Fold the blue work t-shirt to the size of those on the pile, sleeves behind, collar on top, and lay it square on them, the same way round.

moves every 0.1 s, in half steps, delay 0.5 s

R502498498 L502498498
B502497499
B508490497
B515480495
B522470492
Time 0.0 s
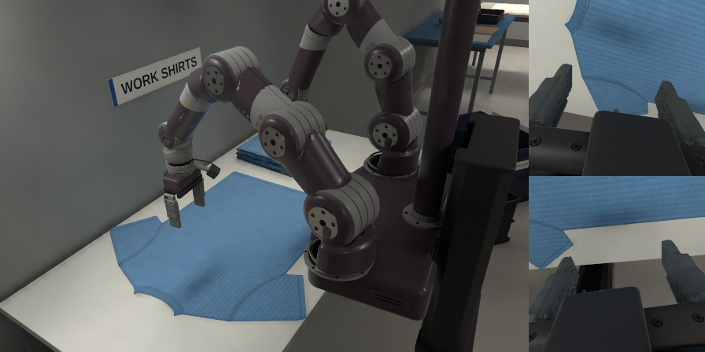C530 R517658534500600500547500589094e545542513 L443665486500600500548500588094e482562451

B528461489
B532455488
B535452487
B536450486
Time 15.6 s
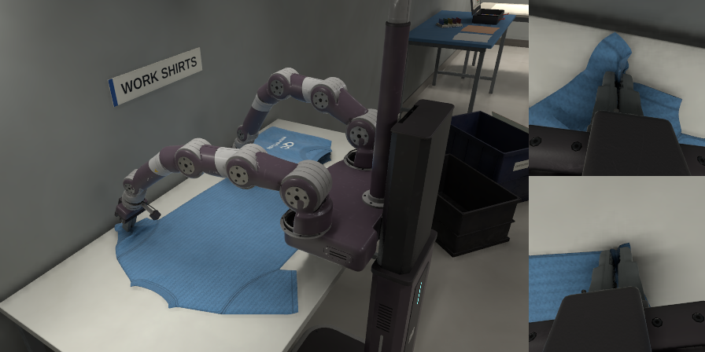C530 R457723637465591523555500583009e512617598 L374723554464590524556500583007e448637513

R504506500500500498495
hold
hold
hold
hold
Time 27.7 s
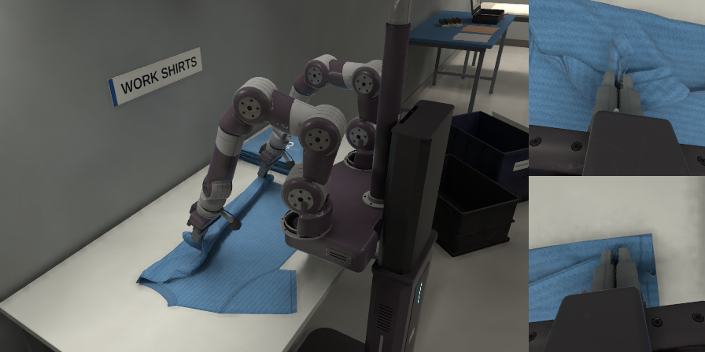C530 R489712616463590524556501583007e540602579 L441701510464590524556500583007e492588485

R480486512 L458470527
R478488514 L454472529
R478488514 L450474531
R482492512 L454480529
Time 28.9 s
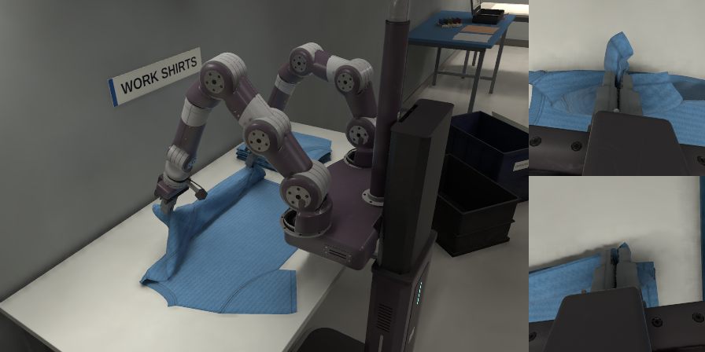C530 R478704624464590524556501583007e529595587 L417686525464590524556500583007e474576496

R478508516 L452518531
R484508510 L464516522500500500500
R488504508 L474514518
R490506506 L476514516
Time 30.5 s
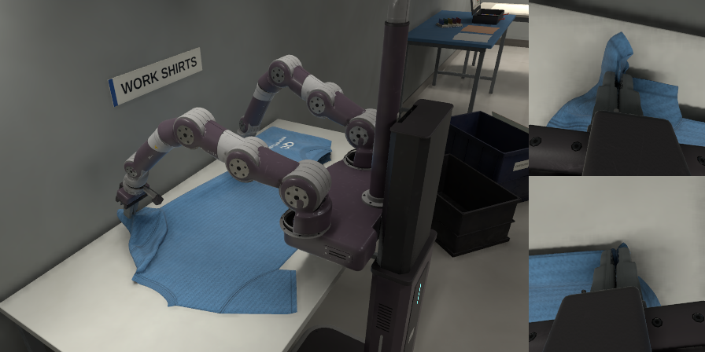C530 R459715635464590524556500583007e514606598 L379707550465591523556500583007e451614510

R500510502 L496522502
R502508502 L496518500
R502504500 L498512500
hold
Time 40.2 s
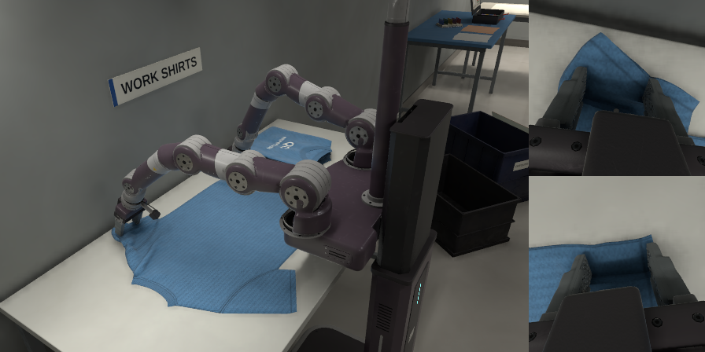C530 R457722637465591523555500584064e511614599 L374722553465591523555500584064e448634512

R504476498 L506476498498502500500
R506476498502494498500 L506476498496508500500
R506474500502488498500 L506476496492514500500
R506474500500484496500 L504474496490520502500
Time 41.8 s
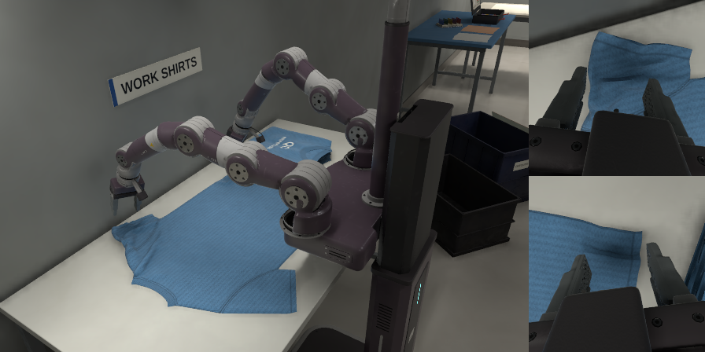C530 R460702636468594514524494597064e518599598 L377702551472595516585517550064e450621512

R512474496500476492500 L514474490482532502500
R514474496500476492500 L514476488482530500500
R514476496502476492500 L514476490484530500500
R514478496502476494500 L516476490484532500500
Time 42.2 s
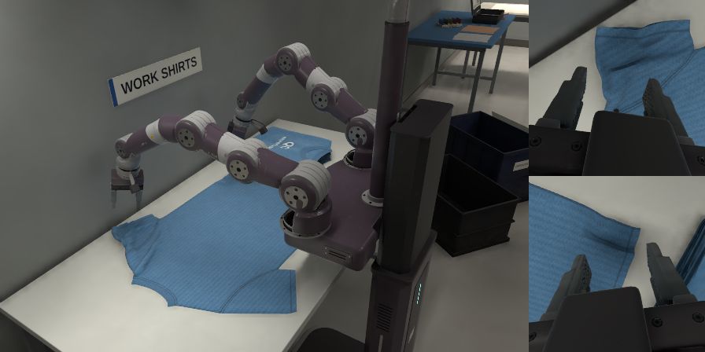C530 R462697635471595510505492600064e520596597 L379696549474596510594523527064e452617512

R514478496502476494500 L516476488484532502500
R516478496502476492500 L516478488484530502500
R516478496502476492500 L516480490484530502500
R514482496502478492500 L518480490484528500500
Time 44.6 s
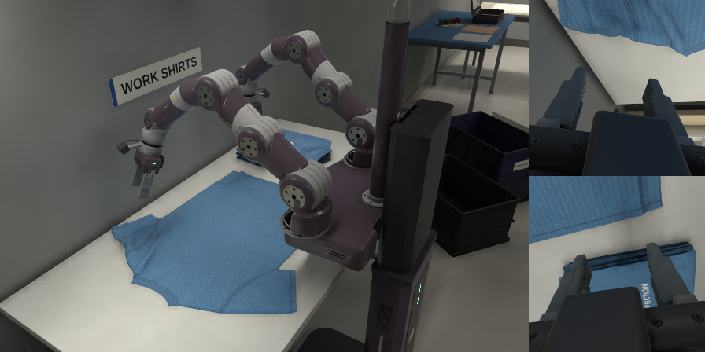C530 R479677632497600500421498561064e527586593 L396677537463592484548504413064e468590512

hold
B504500500
B515500500
B527500500
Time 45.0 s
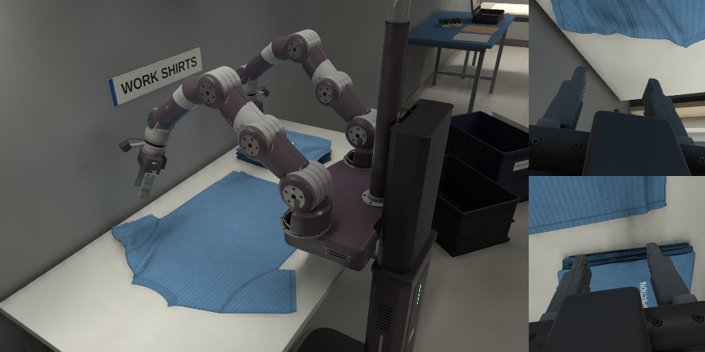C530 R480677631499600500417500556064e527586593 L398676536462591483541500409064e469589512

B533500500
B529500500
B517500500
hold
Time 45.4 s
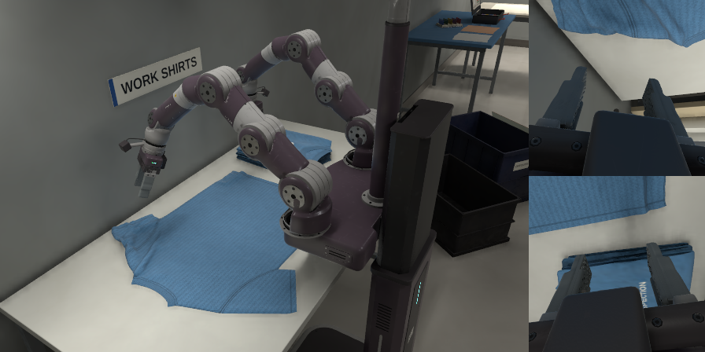C530 R480676632499600500417499556064e527586593 L397676536461591483541500409064e469589512

hold
hold
hold
hold
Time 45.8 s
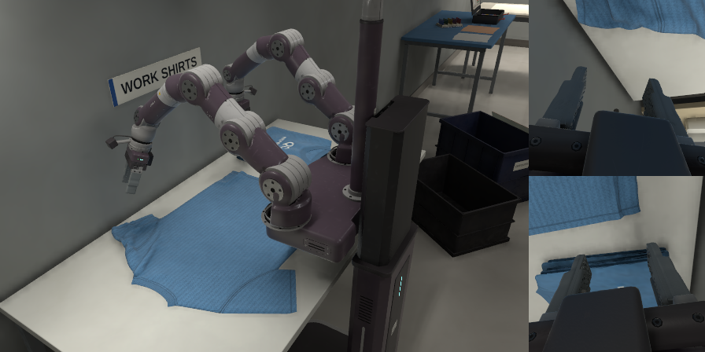C530 R467678640500600500417500556064e516586600 L385677545462591482541499409064e458589519

hold
hold
R506494496
hold
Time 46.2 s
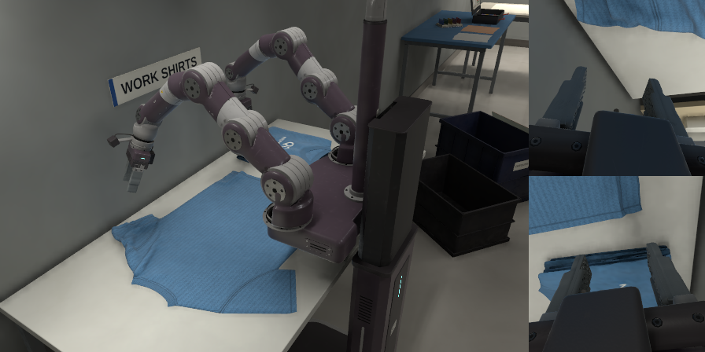C530 R470676638499600500417499556064e516585600 L387675543461590483541500409064e458588519

R500498500500500500480 L500500500500500500480
R498506500 L496506502
R498516498 L494516506500498500500
R498526498 L490528508
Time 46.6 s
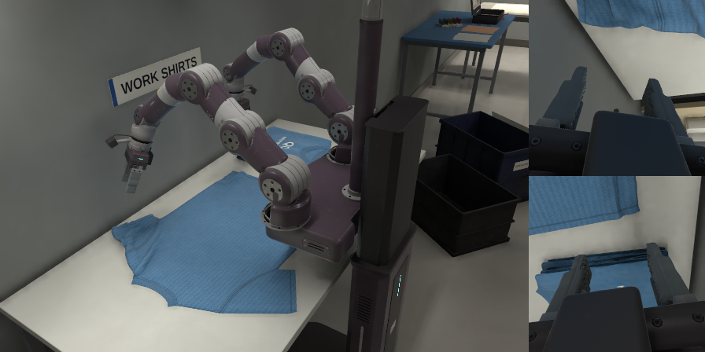C530 R468677639500600500417500556064e515586601 L386676544462591483541500409064e457588520

R496536500 L486536512500498500500
R494544502 L484544512500496500500
R492550500 L482550514500494502500
R494554500 L484554514
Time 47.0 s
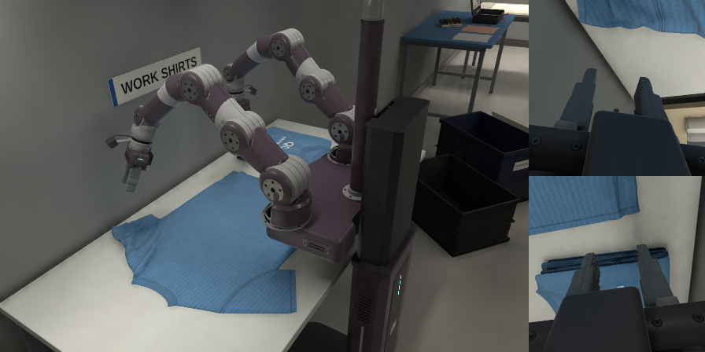C530 R468678639500600500417500556044e515586601 L385677544462591482541500409044e457589520

R494558500 L484558514502496500500
R494562500 L484560514502494500500
R496564500 L486562512500494502500
R496562500 L490560510500496502500
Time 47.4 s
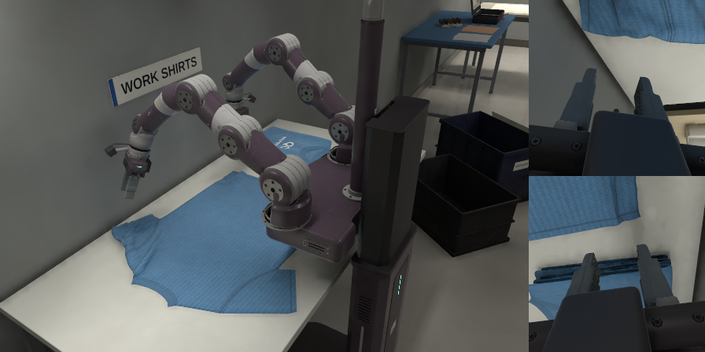C530 R467685640500600500417500556044e512590603 L382685547462591481543499410044e453597523

R496560498 L492558508502496500500
R498558498 L494554504502496500500
R500552498 L494550502500496502500
R500542498 L496542502500496502500
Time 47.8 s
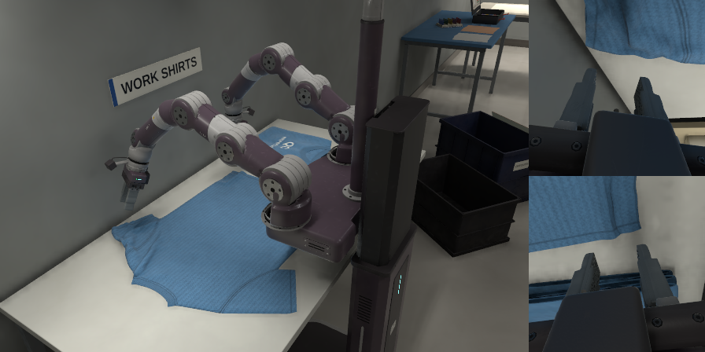C530 R465701640500600500417500556044e507598606 L378700551463591480547499412044e448609528

R500536498 L498532502
R500522500 L500520502
hold
hold
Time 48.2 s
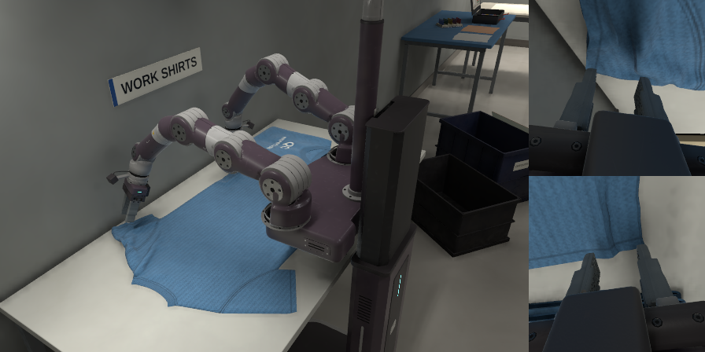C530 R464714640500600500417500556044e503608609 L376713553464591479550500414044e445622530

hold
R502498498500500498500
R502500498 L502500498
R500504498 L502504498
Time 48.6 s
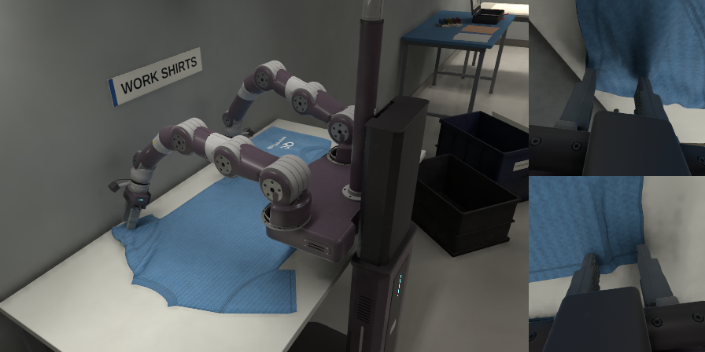C530 R463721640500600500417500556044e502614610 L375720553464591478552500414044e444630531

R500508498 L502508498500498500500
R500510498 L502510498
R500510498 L502510498
R502508498 L502506496
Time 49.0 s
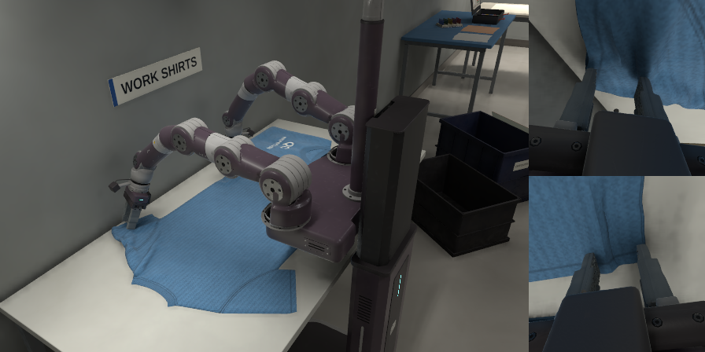C530 R464721640500600500417500556044e501614610 L375719553464591478552500414044e444630531

R502506500 L500504496
R502504500 L500504496
R502504498 L500504498
R502504498 L500504498
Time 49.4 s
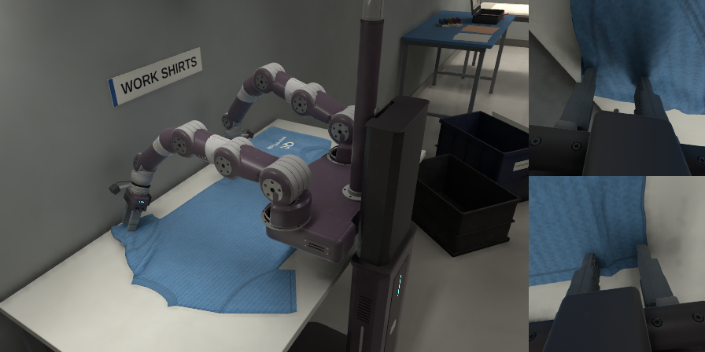C530 R463723640500600500417500556044e501616610 L375722553464591478552500415044e443632532

hold
hold
R502506498
L500504496
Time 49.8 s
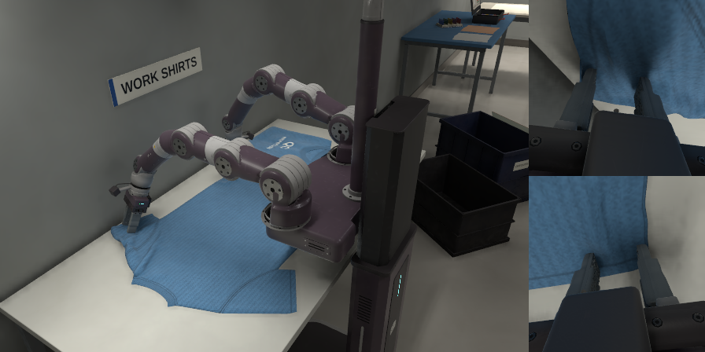C530 R463725640500600500417500556044e501617611 L375723553464591478552500415044e443634532

R502504498
hold
hold
R502504498500500500497 L502504498500500500497
hold
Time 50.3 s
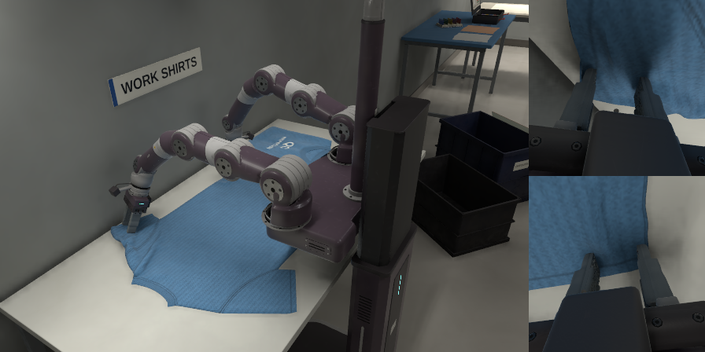C530 R463725640500600500417500556044e500617611 L375723553464591478552500415044e443634532

R502504498500500500497 L502504498500500500497
hold
R502504498500500500497 L502506496500500500497
hold
R500504498500500500497 L502504498500500500497
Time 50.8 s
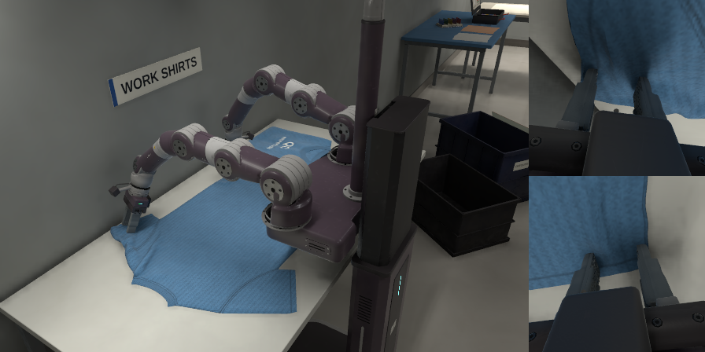C530 R463725640500600500417500556044e500617611 L375723553464591478552500415042e443634531

hold
R502504498500500500497 L502506498500500498497
hold
R502504498500500500497 L502506496500500500497
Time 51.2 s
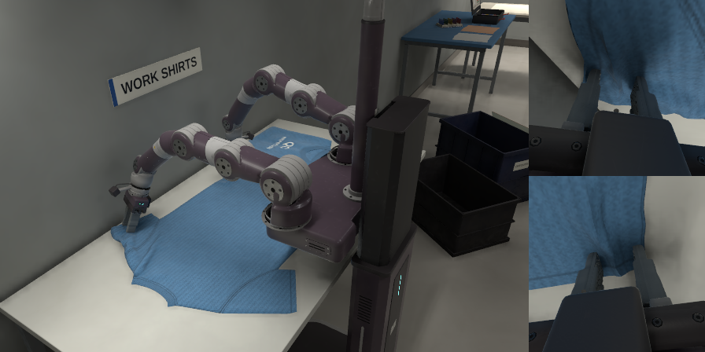C530 R463725640500600500417500556036e500617611 L374723553464591478552500415036e443634531

hold
R500504500500500500497 L502504498500500500497
hold
R502504498500500500497 L502506498500500500497
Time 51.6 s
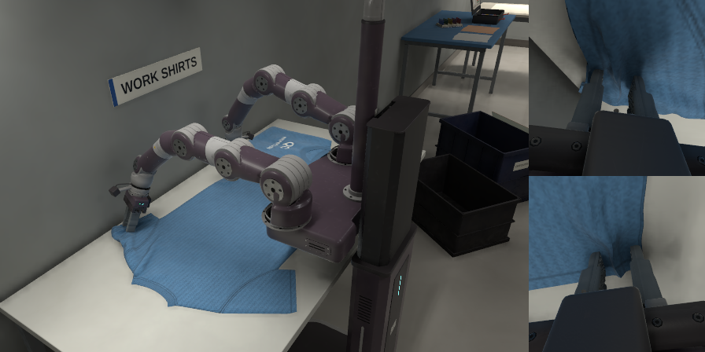C530 R463725640500600501417500555031e500617611 L374723553464591478552500415031e443634531

hold
R502504498498500500497 L502506498500500498497
hold
R500504500500500500497 L502504496500500500497
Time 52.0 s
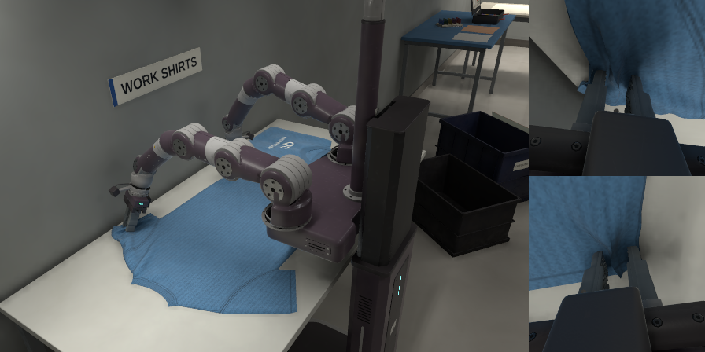C530 R463725640500600501417500555025e500617611 L374723553464591478552501415025e443634531

hold
R502504498500500500497 L502506498500498500497
hold
R502504498500500500497 L502506498500500500497
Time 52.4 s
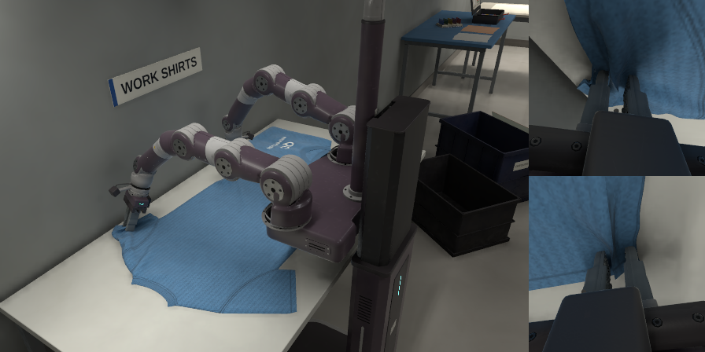C530 R463725640500600500417500555020e500617611 L374723553464591478552500415020e443634531

hold
R502504498500500500497 L502504496500500500497
hold
R502504498500500500497 L502506498498500498497
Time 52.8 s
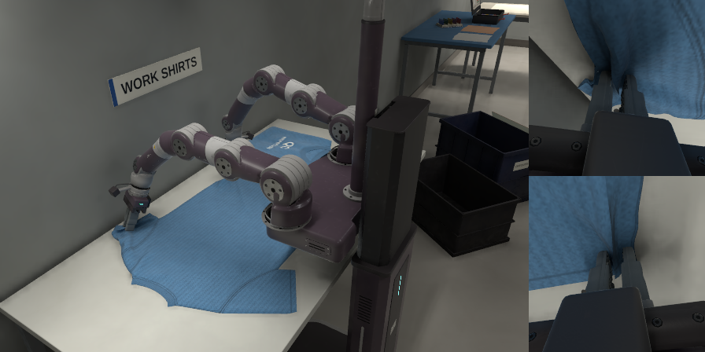C530 R463725640501600500417500555015e500617611 L374723553464591478552501415014e443634531

hold
R502506498500500500497 L502504498500500500500
hold
R502504498 L502506496
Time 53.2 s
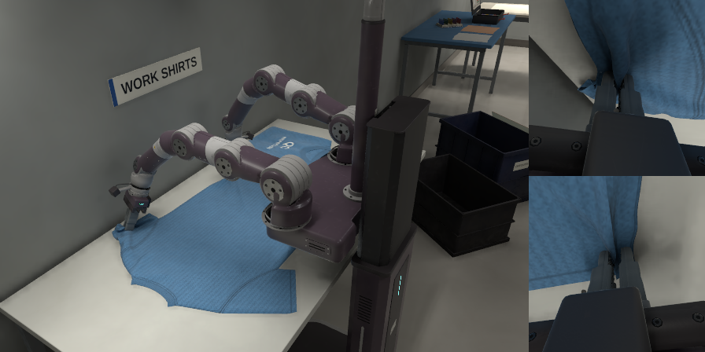C530 R463725640500600501417500555011e500617611 L374723553463591479552501415009e443634531

hold
hold
R502504498498502500507
hold
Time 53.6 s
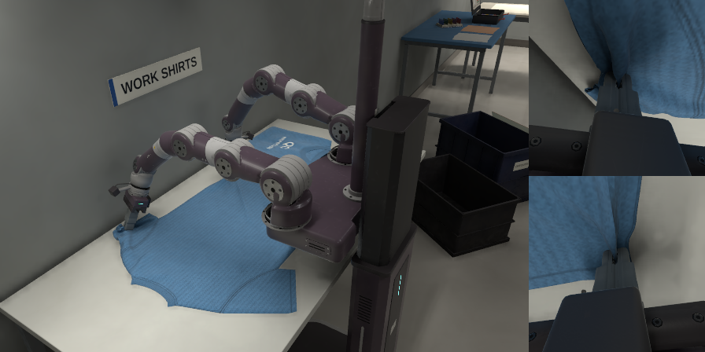C530 R463725640500600501417500555004e500617611 L374723553464591478552500415004e443634531

R502504498500500500500
hold
L502504498
R502506498
hold
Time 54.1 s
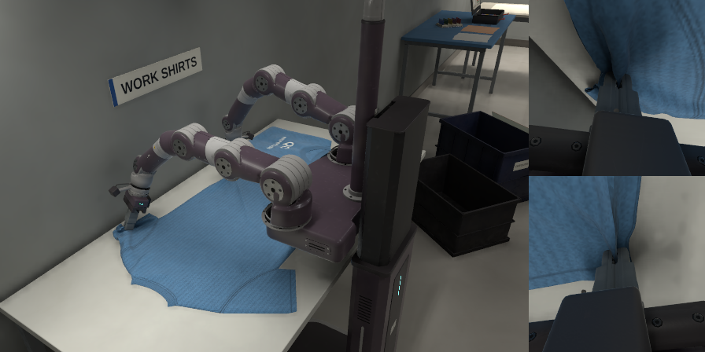C530 R463725640500600500417500556004e500617611 L374723553464591478552501415004e443634531

hold
R502502498 L502496496500498500500
R502500498500500502500 L502488496502496500500
R502496498502500502500 L502478498502494502500
R504492498502500502500 L506470496502494504500
R504490496502500504500 L508464496502494504500
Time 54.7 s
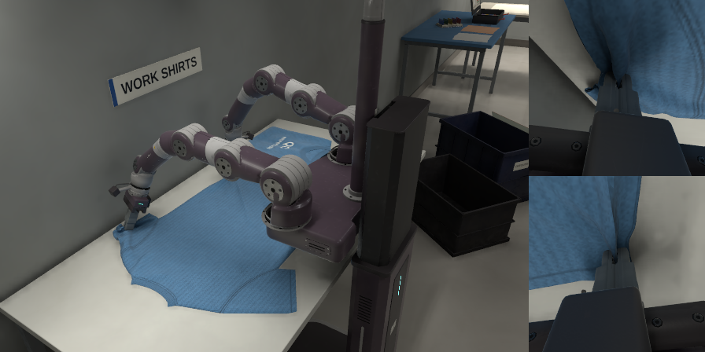C530 R463725640500600501417500555004e500617611 L374723553464591478552500415004e443634531

R504486498502500504500 L510462494502492504500
R506486496502500504500 L514462492504490504500
R506484496504500506500 L516460490504490504500
R508484494504500504500 L520458486502490504500
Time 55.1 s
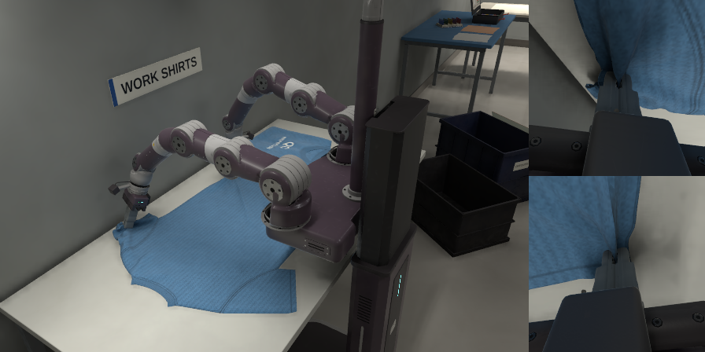C530 R463724640499600501417499555004e501616610 L375720553464590478555502417004e443632531

R508484494504500504500 L524456484502490504500
R510484494502500504500 L526458484504488504500
R512484492502502506500 L530460482504488504500
R512486492504502506500 L534462478504488504500
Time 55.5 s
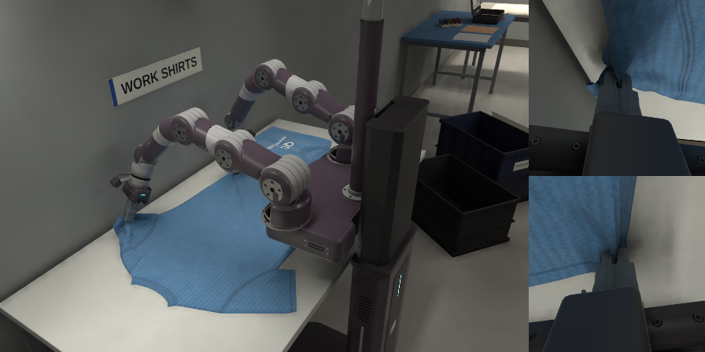C530 R464722640496600503417495555004e502613610 L377712552462590478560506420004e445622531

R512486492504500504500 L536462476504488504500
R514486490504500504500 L540466473502488504500
R514486490504500506500 L542472473502488504500
R516488490502500506500 L542476473504488504500
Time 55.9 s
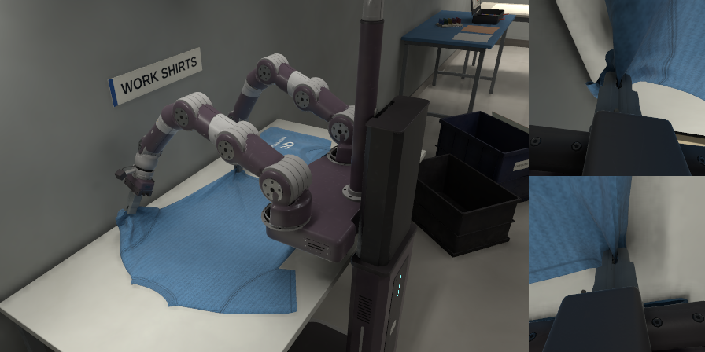C530 R466719638493600505417491555004e503608609 L382703548460589477566510426004e448610529

R516490490502500504500 L542478471504488504500
R514492490504500504500 L540482473502490504500
R514494488504500504500 L540488473502490502500
R512494490502500504500 L538490475502490502500
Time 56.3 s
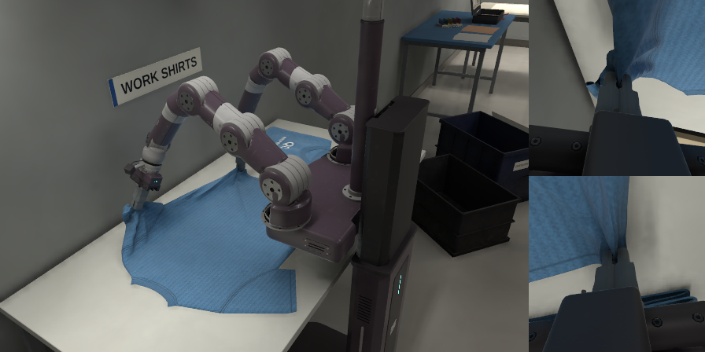C530 R468716637489599508418486555004e506602607 L389696544459588477571515431004e453599526

R512494492502500504500 L536494478502492502500
R512496492502500504500 L532496480502492504500
R512496492502500502500 L530498480502492504500
R510498494502500502500 L524498484502494502500
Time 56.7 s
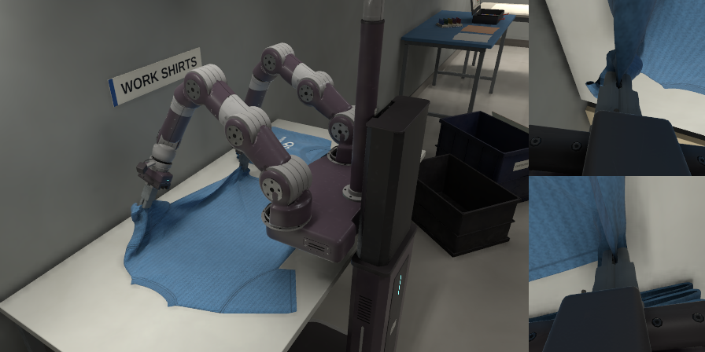C530 R471714635485598510418482555004e508598606 L398692538458587476576519438004e459590523

R506498496 L518500488502496500500
R504498496502500502500 L512500492
hold
hold
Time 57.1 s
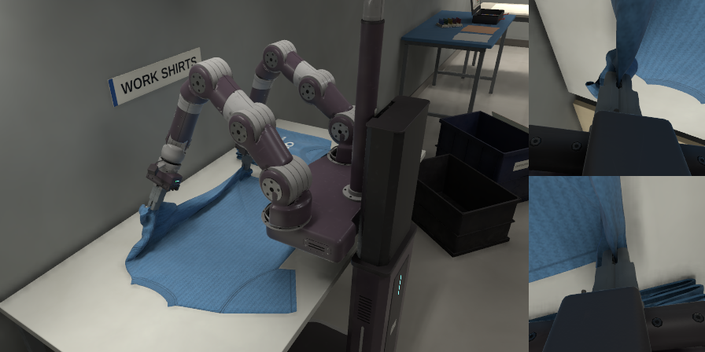C530 R473713633482598512419478554004e509596605 L405690533457587475579522443004e463585521

hold
hold
hold
L500500498
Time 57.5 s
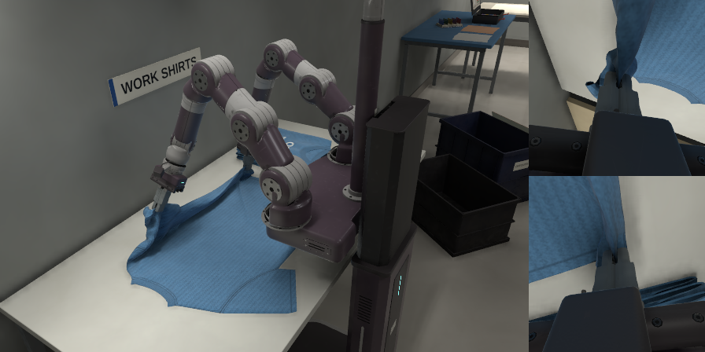C530 R475713632481597514419477554004e510595605 L409690531457587475581524446004e465584520

hold
hold
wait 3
R504498496500500502500 L510496494500496502500
R508500494500500504500 L520496488502494504500
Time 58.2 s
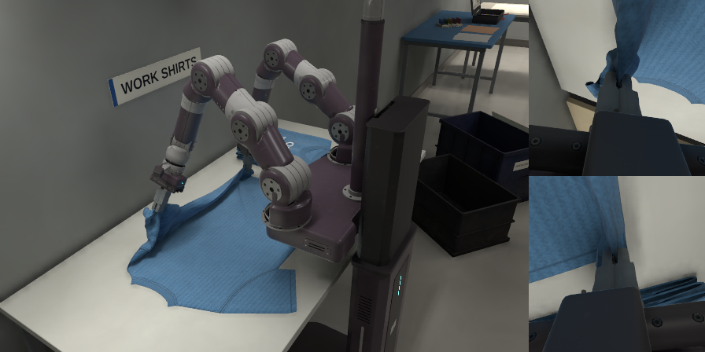C530 R475713632481597514419476554004e510595605 L409691531457587475581524446004e465584520

R510500492502500506500 L528498484502494504500
R514500490504498506500 L532504480502492504500
R516500488504498506500 L536510476504490504500
R520504486504500506500 L540514473504490504500
R522506486504500506500 L538518475504490504500
R522508486502500506500 L538522475504490504500
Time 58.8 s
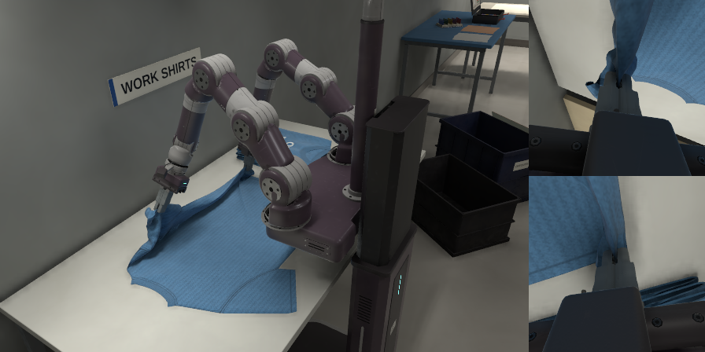C530 R476714631479597514420475554004e510595605 L412690529457586474582526449004e466583520

R520508484502500506500 L538526475502488504500
R520508484504500506500 L534528478504488504500e496514514
R518510486504500506500 L530530480504490504500e490518520
R516510488504500506500 L528532482504490504500e492522518
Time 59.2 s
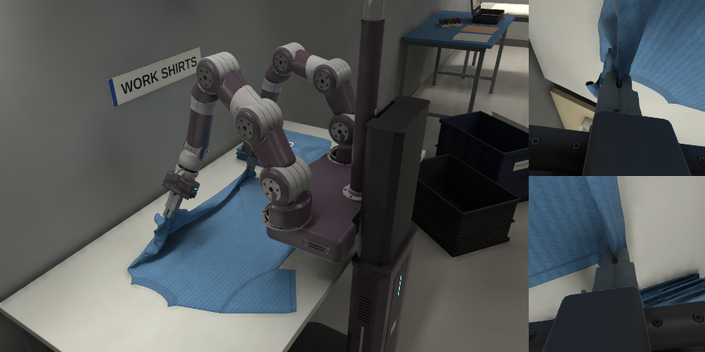C530 R479714629474595517421469553004e517597600 L419693524456585473584530455004e468582519

R516508490504500506500 L524530484504490504500
R514506490504500506500 L518528488502492504500
R510504492502500504500 L514522492502494502500
R508504496502500502500 L510518492502494502500
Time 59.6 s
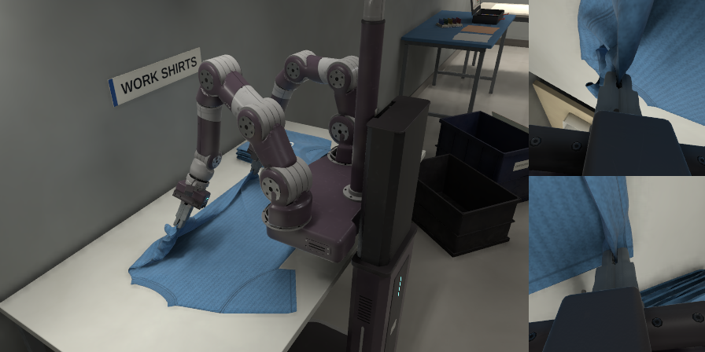C530 R482716627470593520422464552004e526602593 L427699520455585472587534463004e469584521

R504502498e498498500 L506510496
R502500498 L502502498
hold
hold
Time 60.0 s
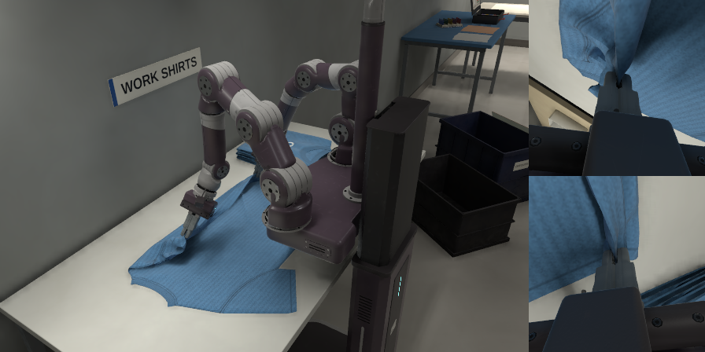C530 R485718625466591523424459550004e533607587 L431706517454584471588537469004e467589525

hold
hold
R500498498500500502500
hold
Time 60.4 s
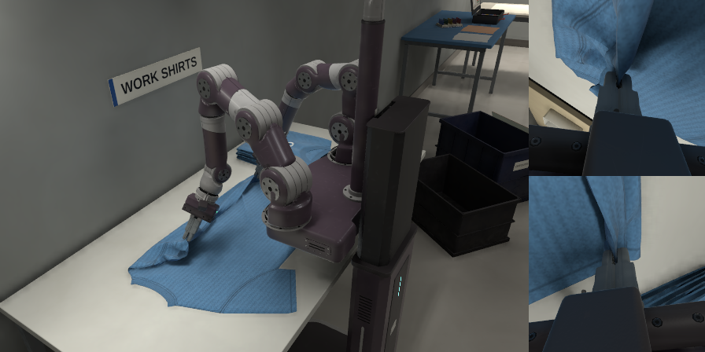C530 R486718625465591523424458550004e534608586 L432708516454584470588538472004e466591527

hold
hold
hold
R502500498 L506504496502498502500
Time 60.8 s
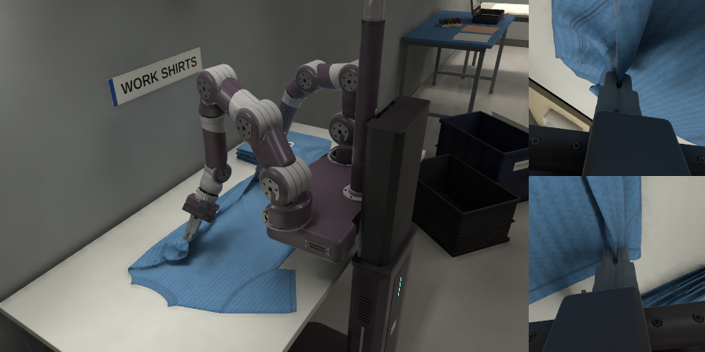C530 R486718625465591523424458550004e534608586 L432708516454584470588538472004e466591527

R502502496498500498500 L510510494
R502502496 L512516492502496502500
R502504498500500498500 L512520492502494502500
R502506498498500496500 L512522492502494502500
R502504498 L514522492502494502500
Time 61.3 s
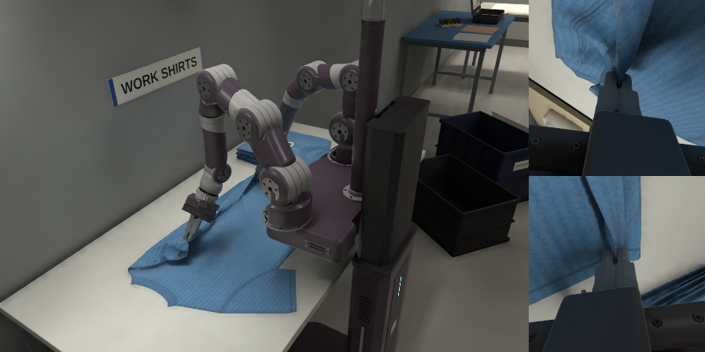C530 R486718625465591523425458550004e535608586 L432708516454584471588538472004e466591527

R504504498498500498500 L512524492502494502500
R504504498500500498500 L510522492504494502500
R504504498500500498500 L508518494502496502500
R502502498498500498500 L506514496502498502500
